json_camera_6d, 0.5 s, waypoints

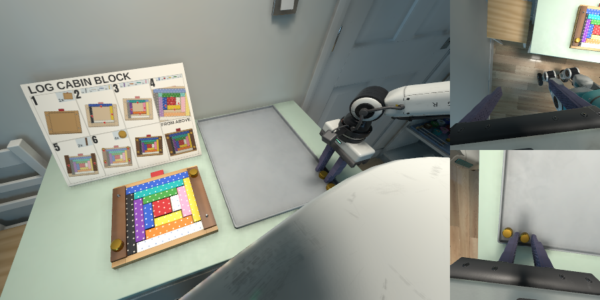R 313 73 613, 0 67 75, -31 -71 64, 33. L -439 256 62, 0 67 74, 82 -42 38, 128. Base. Head -34 48. Camera 524, 0 -67 -74
{"right": {"position": [0.313, 0.073, 0.613], "rotation": [-0.951, 0.233, -0.203, -0.309, -0.708, 0.635], "gripper": 0.033}, "left": {"position": [-0.439, 0.256, 0.062], "rotation": [-0.566, -0.613, 0.551, 0.824, -0.421, 0.379], "gripper": 0.128}, "base": [0.000, 0.000, 0.000], "head": [-0.600, 0.837]}

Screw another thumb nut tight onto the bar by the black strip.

{"right": {"position": [0.311, 0.061, 0.600], "rotation": [-0.953, 0.226, -0.202, -0.303, -0.710, 0.636], "gripper": 0.000}, "left": {"position": [-0.439, 0.256, 0.062], "rotation": [-0.566, -0.613, 0.551, 0.824, -0.421, 0.379], "gripper": 0.128}, "base": [0.000, 0.000, 0.000], "head": [-0.598, 0.837]}
